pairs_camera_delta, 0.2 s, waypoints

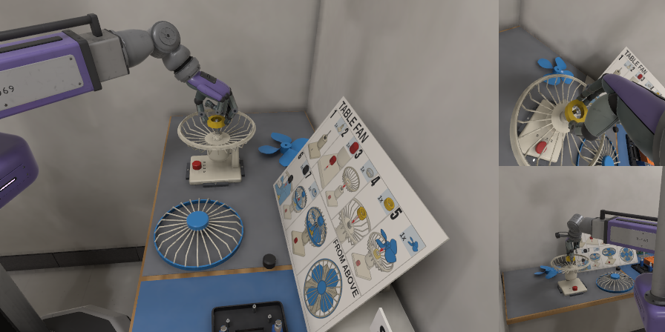R -82 -124 852, 0 80 60, 100 1 -1, 40, tips 15 16 122, 23 71 123, 6 71 123, -8 28 65, -16 31 56. Camera 596, 1 -79 -61

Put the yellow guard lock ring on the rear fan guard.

position x=-1 y=+15 z=+12 rotation rx=+0.4 ry=-0.5 rz=-0.1 grip=-15 thumb thumb_x=+1 thumb_y=+15 thumb_z=-3 index index_x=-1 index_y=-8 index_z=-1 middle middle_x=+0 middle_y=-8 middle_z=-2 ring ring_x=+0 ring_y=+0 ring_z=-2 little little_x=+1 little_y=+0 little_z=+1
